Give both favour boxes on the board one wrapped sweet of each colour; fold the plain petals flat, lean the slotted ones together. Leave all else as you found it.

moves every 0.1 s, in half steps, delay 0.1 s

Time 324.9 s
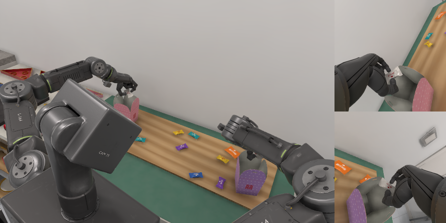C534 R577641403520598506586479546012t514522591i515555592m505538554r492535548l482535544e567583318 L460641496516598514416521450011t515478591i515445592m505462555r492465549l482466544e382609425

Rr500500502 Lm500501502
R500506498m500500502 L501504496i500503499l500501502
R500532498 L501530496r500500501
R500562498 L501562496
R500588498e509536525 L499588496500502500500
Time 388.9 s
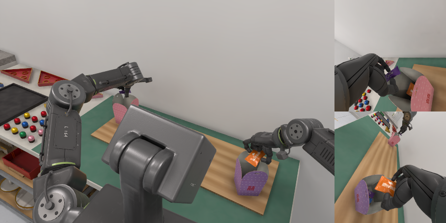C534 R574641402503600508434496575024t514515590i513564591m505538554r492535548l482534544e610601311 L455641496487598516542520412011t515478590i514444592m505463555r491465548l482465544e428597405

Rl500500501
Rm500499502r500499502
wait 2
R502500498 L501500496t499499500i501505497m500499499
L503500495
hold
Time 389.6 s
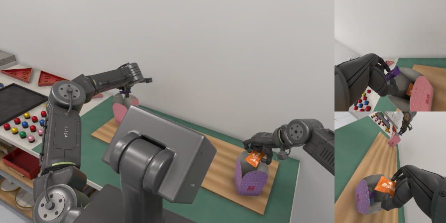C534 R574641402503600508434496575023t513515591i513565591m505537556r492535550l482534545e610601311 L455641496487598516542521412011t515478590i514444592m505463555r491465548l482465544e428597405

R500500498 L502498498
hold
hold
R500522498 L498526498500498500500
R500544498500502500500 L498556498e497538510
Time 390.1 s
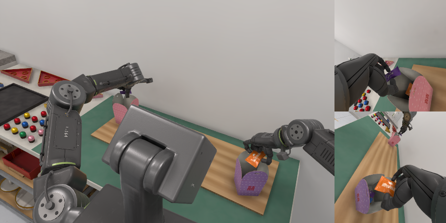C534 R574642402503600508434496575023t513515591i513565591m505537556r492534550l482534545e611601311 L456642496487598517542521412012t514478591i514445591m505462554r491465548l482465544e428597405

R500566498 L498584498e498546512
R500570500 L498588498
R500558498 L498574498502500500500
R500542498 L497552496
R499522496 L499528496
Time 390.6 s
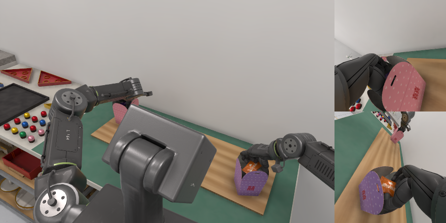C534 R574655402503600507435496576023t513515591i513565591m505537556r492534550l482534545e611605311 L455658497486598517543521412012t514478591i514445591m505462554r491465548l482465544e427604407

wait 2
R500500498
hold
Rl500500501 Li500504499
R498496498t500501500i500499500l500500501 L500496498t500499500i500501500
R498494498t500499500i500501500l500500499 L500494498t500501500i500499500
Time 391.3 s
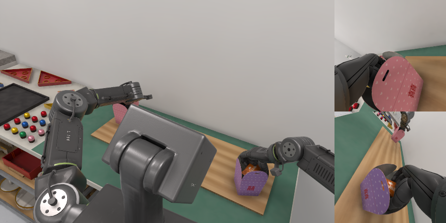C534 R574657402503600508435496576023t513515591i513565591m505537556r492535550l482534546e612607311 L455660496487598517543521412012t514478591i514445592m505462554r491465548l482465544e427606407

R500490498t500498500i500502500l500500499 L500490498t500502500
R500484498t499498500i500502500 L497484496t500503500i500498500
R500468498t499497500i500503500 L497464496t500503500i500497500
R499450496m500500503r500500502l501499502e494478503 L499440496t499503500i499495500m500500501r500500501l500500501
R499428496500496500500m500500504r500499503l501499503e492472503 L499412496500502498500m500501504l500502502
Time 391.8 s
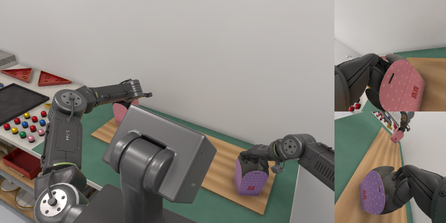C534 R574653402503600508435496576027t513512591i513567591m505537556r492534550l481534545e612606311 L455657496487598517543521412017t514481591i514442592m505462554r491465548l482465544e427605407

R499418496500488498500t500499500m500500505e491472505 L501396496498508498500m500501506r500503503l500501502
R497428496500478498500r500499502l500500503e491484511 L501410494495520497500m500501506r500501505l501502503
R497448496501468496500r500500502e492494517 L503434495494534497500m500500504
R497464496501462496500t500499500m500500501e493500521 L503458495491542495500m500500503r500500503l501501503
R499468496503460495500l500500501 L503464495491546495500r500500502
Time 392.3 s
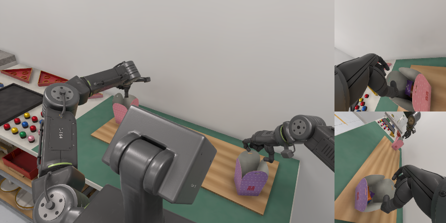C534 R574638401504600509423497564029t513511591i513568591m505537562r492534555l482533549e610601313 L456638496492599515528517406019t513483591i514438592m505463561r492466553l482468548e422598404

R499470496503460495500r500500501 L503468494491546495500r500500502
R499470494503460495500 L505466491491546495500l500500501
R497470492504458497500 L507468489492546497500
R497476490504458497500 L508472487490548497500l500500501
R499492490504460497500 L510490486490548499500
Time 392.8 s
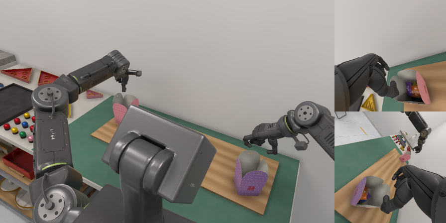C534 R574632401503599513407498537030t513510591i513568591m505536562r492534555l482533550e608602317 L458632494499600510494509401019t513483591i514438592m505463562r492466555l482468549e417599402

R499510490504460497500 L510506486490546499500
R499524492504460497500e493510521 L509522489490546499500
R499528494506460497500e491502523 L505526493490544501500
R499528496504468497500e492500517 L503530495492538501500
R499524496504476497500e494502515 L501526496494528501500
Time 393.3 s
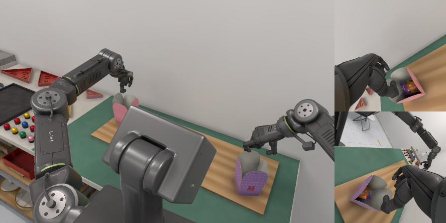C534 R574636400501599516401499511030t513510591i513568591m505536562r492534555l482533550e608603320 L459635493500600502464502407019t513483591i514438592m505463562r492466555l482468550e417602403

R500516498e495502511 L501518496496516501500
hold
L501500496500502500500
hold
hold
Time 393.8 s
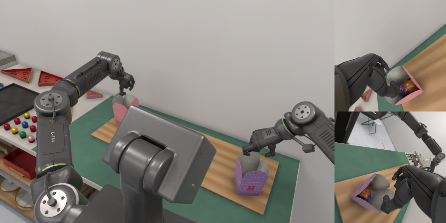C534 R574638400501598517400500503030t513510591i513568591m505536562r492534555l482533550e607604322 L460638492500600500455500411019t513483591i514438592m505463562r492466555l482468550e418605404

L500498498
Lt501504504i500494503m500499504r500500501
Lt501516510i500478505m499491519r499499513l501501504
Lt500531509i502462502m498462534r497479536l499494525
R499500496 Lt499540497i504462496m498434526r496445539l495465538
Lt497533489i504474493m499434509r499428520l490434522
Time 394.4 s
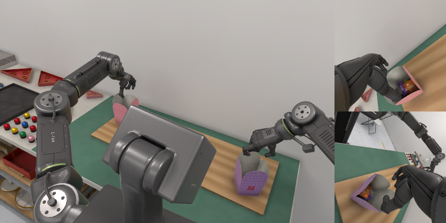C534 R574638400501598517400500503030t513510591i513568591m505536562r492534555l482533550e607603322 L460638492500600500455500411063t514504602i514410597m504445590r490460580l483468564e418605404

Lt499520488i503486494r500444500l493435499
Li501494497l496459485
Lt501503497r501488493l501486489
R500498498 Ll501494494
Rt501497503i499506502m500501504r500500501 Ll501496495
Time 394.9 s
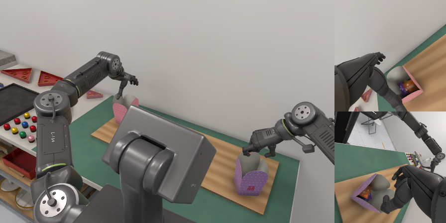C534 R574638400501598517400500503030t513510591i513568591m505536562r492534555l482533550e607604321 L460638492500600500455500411080t513531589i518390590m503389591r490390588l475398574e418605404

Rt501486509i500519505m499509519r499502513l501499506
Rt501474508i503533502m498538534r498521536l499507526
Rt500466499i504532497m498566526r496558538l495537538
Rt499471490i505521494m499566509r497573519l490566520
Ri503511495r500559499l493566495
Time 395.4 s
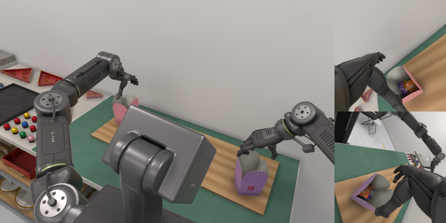C534 R574638400501598517400500503081t514481599i516603593m503582599r489566597l480549585e607604321 L460638492500600500455500411080t513531589i518390590m503389591r490389587l474394569e418605404

Rr501524493l496538484
Rr501510494l501512490
R500502498t500502502i500498502m500497503r500498502l502497503 L499502496t500498503i500503503m500503503r500503503l501502503
R499518496500498500500t500508507i500492506m500491507r500492506l502492508 L499518496500502500500t500492507i500508507m500508507r500508507l502507508
R499538494t500512509i500488509m500488509r500489509l502491508 L501536496t500489509i500512509m500512509r500511509l502510511
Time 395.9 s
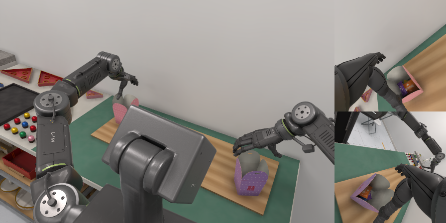C534 R574639400501598517400500503081t513470590i518609591m503609592r489607590l475600576e607604321 L460639492500600500455500411080t513530590i518391591m503390592r490390589l474395570e418605404

R501548496t500511508i500488509m500488509r500489508l501490508 L501546496t500490507i500513509m500513509r500512509l502510510
R502548498i500489508m500488508r500489507l501490507 L502546498t500493504i500513508m500513508r500512508l501511509
R499538496t500504502i500488507m500488506r500487504l500491506 L499538496t500496502i500512507m500513506r500513506l500510508
R499528496t500504502i500485505m500487503r500487502l500490505 L499528496t500496502i500512505m500513503r500513504l500509506
R499518496t500506503i500485503m500487501r500489501l500492504 L499518496t500495503i500512503m500512501r500512502l500510506
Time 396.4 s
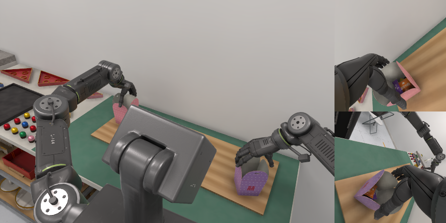C534 R574648399501598517400500502081t513483600i518591603m503590605r489588602l476585587e608608321 L460648492500600500454500411080t513518599i518410604m503410605r490409601l476411585e416608404

R500510498t500507504m500488500r500488500l500492504 Lt500493504i500510501m500511500r500511500l501510505
R500504498t500508503i500490500m500488500r500487500l500492502 L502504498t500493503i500511500m500512500r499512500l501510504
R500502498t500512502i500489500m500488500r500488500l501490502 L502502498t500490503i500511500m500512500r499511500l500510502
R500502498t500512501i500488500m500488500r500488500l500488500 Lt500488502i500511500m500512500r500512500l500510501
R500502498t500512500i500489500m500489500r500495500l500495500 L499500496t500489501i500511500m500512500r500512500l500511500
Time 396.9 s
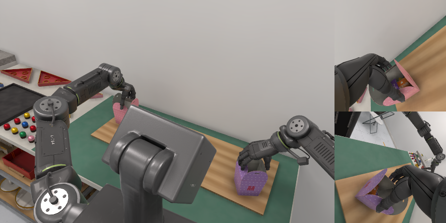C534 R574650399501598517400500502064t513495605i518572605m503571605r489570602l477571592e608609321 L460650492500600500454500411067t513507604i517428606m503428605r489427602l477427592e416610404

R500502498t500510500i500495500m500495500r500495500l500496500 L499500496t500487500i500509500m500505500r500505500l500505500
Rt500512500i500495500m500496500r500497500l500498500 L499502496t500489500i500505500m500505500r500505500l500504500
R499502496t500512500 L500502498t500489500i500503500
R502504498t500506500i500499500m500499500r500498500e498496502 L500504498t500488500
R502508498t500503500i500496500m500498500 L500506498t500496500i500503500
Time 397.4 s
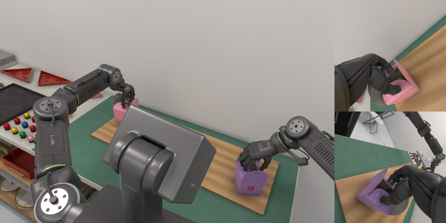C534 R574651399501598517400500502038t513512605i518563606m503562605r489563602l477564592e608609321 L460651492500600500454500411040t513490605i517438606m503438605r489437602l477436592e416610404

R500510498t500502500i500499500m500499500 L501508496i500501500
R499514496i500498500 L499512496t500497500
R502516498t500507499i500497499m500499499 L499516496t500495499i500501499m500501500
R502518498t500501500i500500499m500500499 L499518496t500497500i500499500
R502520498t500505500i500498500m500499500 L499520496t500497500i500501500
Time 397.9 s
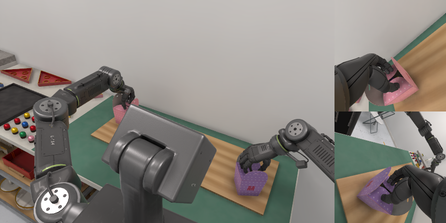C534 R574654399501598517400500502031t513517604i518559605m503561605r489562602l477564592e609610321 L460654492500600500454500411032t513484604i517440605m503439605r490438602l477436592e415611404

R500520498t500507499i500498500m500499500 L499518496t500494500i500503500m500502500
R500518498t500506499i500498500 L499518496t500493499
R500514498t500503499i500499500 L500514498t500495499i500502500m500501500
R499510496t500499500i500502500 L500510498t500499500i500499500m500499500
Rm500501500 Lt500502500i500498500e509496505
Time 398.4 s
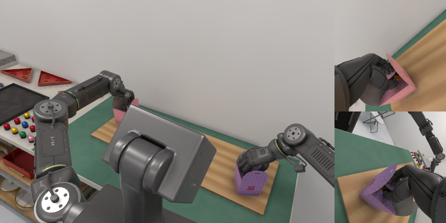C534 R574658399501598517400500502024t513523603i518558605m503560605r489562602l477564592e609612321 L460658492500600500454500411023t513477604i517442605m503441605r490438602l477436592e415613404

Rt500497500
Ri500501500 Lt500503500i500498500
Ri500501500 Lm500499500
hold
Rt500499501 Lt500502500
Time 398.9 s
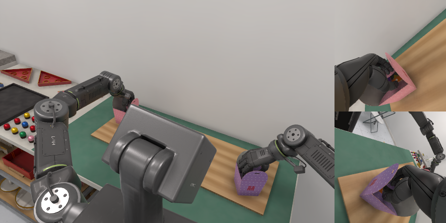C534 R574658399501598517400500502028t513520604i518560605m503561605r489562602l477564592e609612321 L460658492500600500454500411028t513480604i517440605m503439605r490438602l477436592e415612405

hold
R500502498t500499501 L499500496
R500506498t500499500 L499504496
R500510498 L499508496
R500510498 L500510498
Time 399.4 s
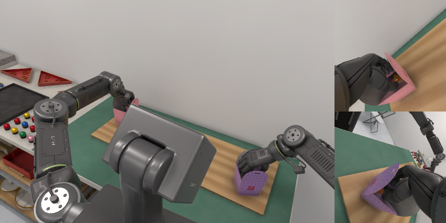C534 R574659399501598517400500502030t513519604i518560605m503561605r489562602l477564592e609612321 L460659492500600500454500411030t513482604i517439605m503439605r490438602l477436592e415612404

R500508498 L500508498
hold
hold
hold
hold
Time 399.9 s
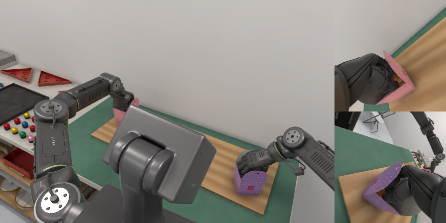C534 R574660399500598517400500502029t513519604i518560605m503560604r489562602l477564592e609613321 L460660492500600500454500411028t513481604i517439605m503440605r490438602l477436592e415613405

hold
hold
hold
hold
hold
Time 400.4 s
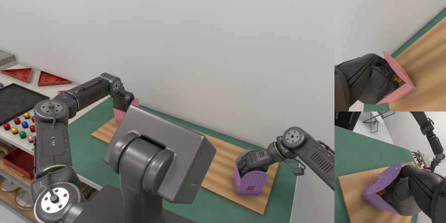C534 R574660399500598517400500502029t513519604i518560605m503560604r489562602l477564592e609613321 L460660492500600500454500411028t513481604i517439605m503440605r490438602l477436592e415613405

hold
hold
hold
hold
hold
hold
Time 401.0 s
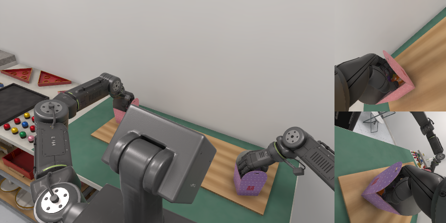C534 R574660399500598517400500502029t513519604i518560605m503560604r489562602l477564592e609613321 L460660492500600500454500411028t513480604i517439605m503440605r490438602l477436592e415613405

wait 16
R500494498 L500494498
R500480498 L500480498
R500456498i500501500e495476505 L502456498
R500426498 L502426498
R497406496t500499500m500501500 L502404498t500502501i500499500
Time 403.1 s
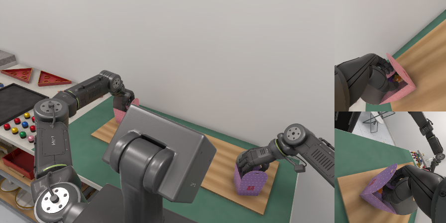C534 R574654399501598517400500502030t513518604i518561605m503561605r489562602l477564592e609610321 L460654492500600500454500411030t513482604i517439605m503439605r490438602l477436592e415611404

R497398496 L500396498
R500414498 L501412496
R502446498 L499444496
R500476498
hold
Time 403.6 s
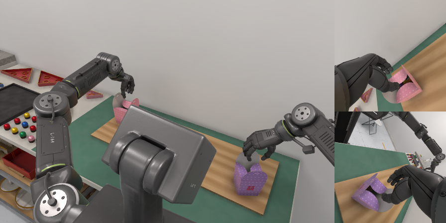C534 R574639399501598517400500502032t513518604i518561605m503562605r489562602l477564592e607604321 L460638492500600500454500411032t513483605i517439605m503439605r490438602l477436592e418605404

hold
hold
hold
R500500498498514500500t500497500i500503500m500503500r500503500l500502500e501492494 L500498498500486498500t500502500i500498500m500497500r500498500l500498500e506490501
R500500500496530501500t500491500i500508500m500508500r500508500l500508500 L500498500497470496500t500507500i500492500m500492500r500493500l500495500
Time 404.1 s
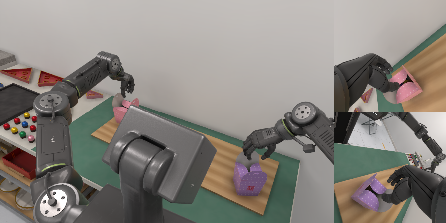C534 R574638399501598517400500503032t512518604i518561605m503562605r489562602l477564592e607604322 L460638492500600500455500411032t513483605i517438605m503439605r490438602l477436592e418605404

R498500500496542501500t500486500i500514500m500514500r500513500l501511500 L498498500497458496500t500513500i500487500m500487500r500487500l500488499
R498498498496544503500t500482500i500517500m500517500r500516500l501513498 L498498500499456496500t500517500i500483500m500484500r500484500l500485498
R498498498496544503500t500481500i500516501m500518501r500515500l500512496 L498498500499456496500t500518499i500482500m500482500r500483500l500484496
R498498500496544503500t500482497i500517497m500518499r500516499l499515492 L498498500499456496500t500518497i500483498m500482499r500485499l500487494
R500498500496544503500t500483494i500517494m500518495r500518495l499517490e503484479 L498498500499454494500t500518494i500484494m500482496r500484496l500488493
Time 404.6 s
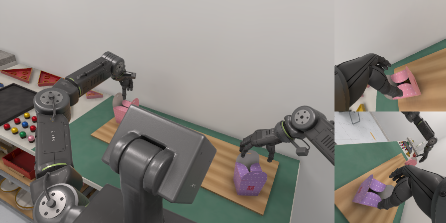C534 R573638400504599513405500532075t512495605i518583606m503583606r489582602l477579590e609602317 L459638493504600499483500401073t513503605i518416606m503418605r489418603l477418589e418603404

R498500500496546503500t500484492i500517491m500518491r500519492l499518487 L498500498501454496500t501518492i500487493m500485494r500484494l500486490
R498498498496546503500t499484490i500516490m500516490r500516491l498516486 L498498498501456496500t500518489i500485490m500483489r500481489l499485488
R498498498496544503500t499488492i500512492m500512492 L498498498501456496500t499512492i500485490m500487491
R498498498496544503500i500507494r500508494 L498498500501456494500t499507494i500490491e525488505
R498500500496544503500i500503497l499504495 L498498500501454496500r500496497
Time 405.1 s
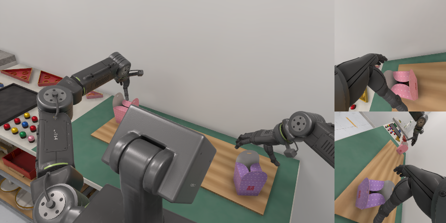C534 R573638400506599508421500562081t512473593i518606594m503607594r489605593l476600576e609599313 L459638493507600501517500401080t513528593i517395595m503394594r489394592l476401577e420601404

R498500500497544505500t501499498e494476489 L498498500501456496500l499497496
R498498500499544504500r500501499 L498498500501456496500r500499499
R498498500499544504500 L498498500501456496500l499497496
R498498500499544504500 L498498500503454495500
R498498498497546505500 L498498500504454497500
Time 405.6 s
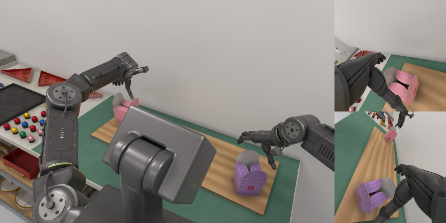C534 R573638400505600503449500586081t513471591i518607592m503609593r489609590l475602574e608593309 L459638494510599506552500414080t512529591i517393592m503392593r489391590l476399575e427598405

R498498498499546504500 L498500500504456497500l499497497
R498498498499546504500e486468500 L498500500504456497500
R498498500499544504500 L500500500503456495500l499497497
R498500500499544504500 L498498500503456495500e556502511
R496500501499544504500 L498500498504456497500e564496508
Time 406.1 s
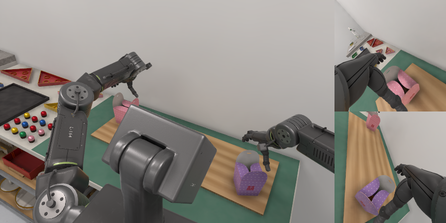C534 R573638401503600501478500597081t513471591i518607592m503609593r489609589l475602574e606588308 L458638495510599511575500434080t512529591i517393592m503392593r489391590l475397572e433599407

R498500498501538504500e493492507 L498498498504462499500e563494506
R498498498501532504500 L500496498504468499500e559496502
L500496498502480500500
R498498498500510502500
hold
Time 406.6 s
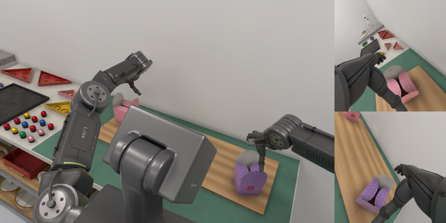C534 R572639401500600500502500600081t513471591i518607592m503609593r489609589l475602573e604585309 L458638496508598515589500454080t512529591i517393592m503392593r489391590l475396572e445598407

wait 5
L497498496
hold
hold
R498512498500498500500t500505505i500496504m500493505r500494504l501494506 L500512498500502500500t500495504i500504504m500506504r500505504l502505505
R496526499500496500500t500509508i500490508m500488509r500489508l501489510 L500526500t500490507i500510508m500511508r500511508l502510510
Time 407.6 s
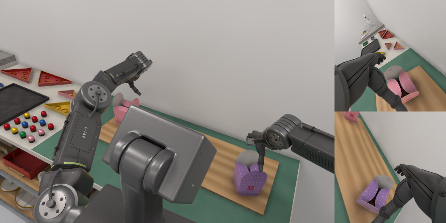C534 R572639401500600500502500600081t513471591i518607592m503609593r489609590l475603573e604585309 L458638496508599515589500454080t512529591i517393592m503392593r489391590l475396572e445598407

R496538499t500511508i500489509m500487509r500488509l501489510 L500540500t500489508i500511509m500512509r500512509l501510510
R498542498i500487509m500487508r500489508l500490507 L500542500500502500500i500513508m500512507r500512508l500510508
R500538498t500506503i500486507m500486505r500488506l500491506 L500538498t500495503i500515507m500512505r500512506l500510507
R499530496t500504502i500483505m500487503r500487504l500490506 L499530496t500496502i500516505m500512503r500513503l501510506
R499520496t500505503i500487503m500488501r500487502l501494503 L499520494t500495503i500512503m500511502r500512502l501509505
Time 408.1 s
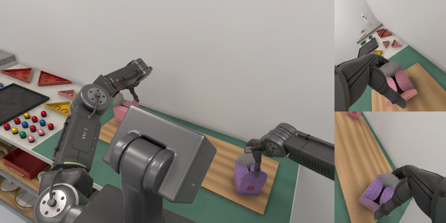C534 R572647401500600500500500600081t512484600i518587605m503586605r489589602l476584588e605588311 L458647496508599515588500453080t512516600i517413605m503412605r489411602l476413586e444601408

R499512496t500507503i500491501m500489500r500489500l501495502 L499510496t500493503i500508501m500510501r500511500
Rt500509504i500491500m500489500r500489500l500493502 Lt500491503i500510500m500512500r500513500
Rt500513503i500490500m500489500r500488500l500489501 Lt500487502i500511500m500512500r500512500l500502501
Rt500511501i500490499m500489499r500488500l499495501 Lt500486502i500511500m500512500r500512500l500505502
Rt500511500i500496500m500495500r500495500 Li500504500m500505500r500505500l500511503
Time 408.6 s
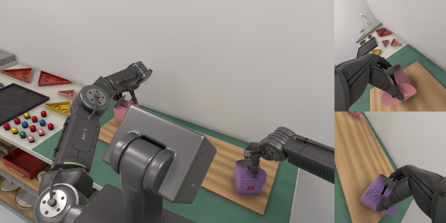C534 R572649401500600500500500600064t512496605i518572606m503572606r489573602l477570593e605588311 L458649496508599515588500453063t512504605i517428605m503427605r489428602l477419589e443602408

Rt500509499i500495500m500496500r500496500l500499499 Lt500491499i500504500m500505500r500504500
Rt500510500r500498500 Lt500491500i500503500l500507501
Rt500501500i500499500 Lt500491500l500504500
Rt500506500i500496499m500497499 Lt500498500i500503500m500502500
Rt500504500i500499500m500499500 Lt501495499i500505499m500503499
